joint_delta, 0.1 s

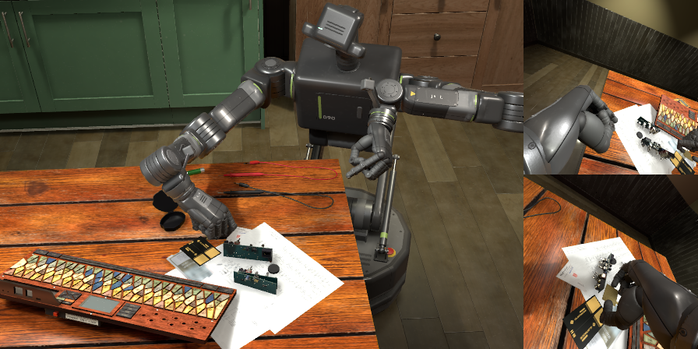R joints 106 22 -37 39 83 -104 -67, 697 -221 67, -1 2 -100, 9 100 2, 15, tips 17 24 106, 17 66 108, 6 44 71, -10 40 62, -21 40 57. L joints 139 43 -89 129 56 -83 151, 565 75 201, 55 -61 -57, -74 -67 0, 0, tips 21 -44 80, 17 -47 124, 6 -44 74, -10 -40 66, -22 -38 60. Torso joints 74. Camera 1745 180 1142, -75 -20 -63, -25 97 -2

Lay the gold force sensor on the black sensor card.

R489538508499491494538498t500500500i500498499m500500500r500500500l500500500 Lt500500500i500499501m500500500r500500500l500500500
